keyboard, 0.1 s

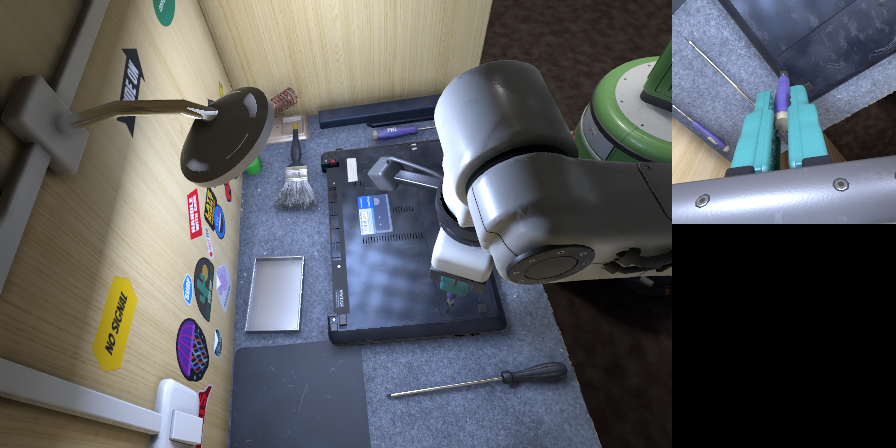R 86 448 206, 0 100 0, 38 0 93, 13. Camera 1353, -9 84 53, 99 11 0

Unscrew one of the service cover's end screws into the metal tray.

> d1 e13 x9
